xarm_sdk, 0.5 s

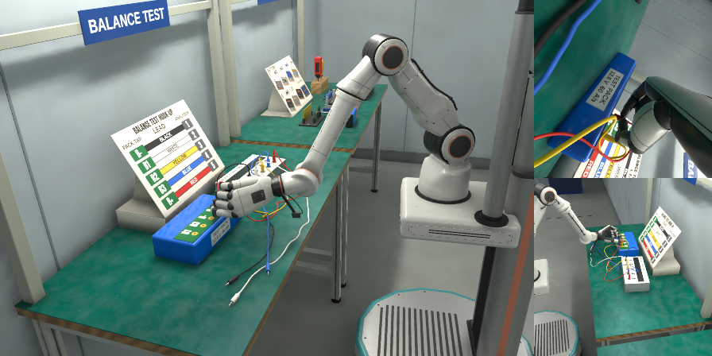R 742 247 106, 92 -34 -21, 34 94 -3, 0, tips 23 53 154, 26 77 157, 9 64 89, -15 61 79, -32 60 72. Base. Camera 229 1411 756, 26 -87 -42, -96 -26 -5
arm.set_servo_cartesian([742.5, 246.6, 105.9, -172.9, 77.6, 167.2])
arm.set_gripper_position(0)
arm.move_thumb(23.1, 52.9, 154.5)
arm.move_index(26.0, 77.4, 157.0)
arm.move_middle(9.4, 64.5, 88.6)
arm.move_ring(-14.8, 61.5, 79.3)
arm.move_little(-31.6, 59.6, 71.7)
base.move(0.0, 0.0, 0.0)

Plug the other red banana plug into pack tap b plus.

arm.set_servo_cartesian([740.6, 243.0, 94.5, -172.3, 77.5, 167.7])
arm.set_gripper_position(3)
arm.move_thumb(26.1, 70.9, 145.5)
arm.move_index(30.0, 59.4, 146.0)
arm.move_ring(-15.0, 61.7, 79.2)
arm.move_little(-31.3, 59.6, 71.4)
base.move(0.1, 0.1, 0.0)
